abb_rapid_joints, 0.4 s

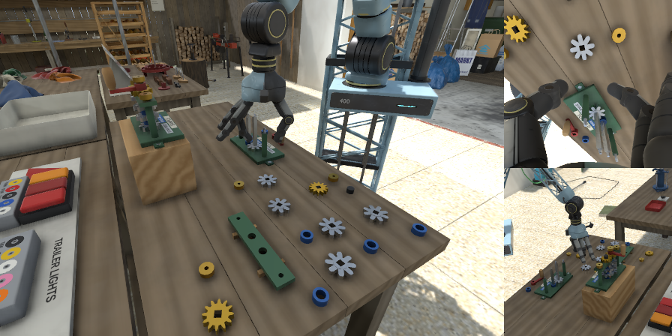R joints 24 21 -4 120 1 39 45, 542 -252 136, 0 -1 -100, 28 -96 1, 60, tips 0 -43 176, 30 117 164, 0 41 178, -30 124 157. Torso joints 450. Base. Camera 1179 -36 436, -79 -31 -52, -36 93 -2
MoveAbsJ [23.9,20.9,-3.9,119.8,1.1,39.3,45.4], vmax, fine, tool0;
g_MoveTo 60.1;
Set_thumb [0.0,-42.8,175.5];
Set_index [30.3,116.7,163.8];
Set_middle [0.0,40.6,178.0];
Set_ring [-30.3,124.5,156.8];
Set_torso [450.0];
Set_base [0.0,0.0,0.0];

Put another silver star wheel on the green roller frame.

MoveAbsJ [20.0,28.9,-4.4,118.0,3.8,33.4,54.3], vmax, fine, tool0;
g_MoveTo 60.7;
Set_thumb [0.0,-43.2,175.6];
Set_index [30.3,121.1,159.7];
Set_middle [0.0,40.6,178.1];
Set_ring [-30.3,124.2,157.2];
Set_torso [451.2];
Set_base [-0.2,0.0,0.0];
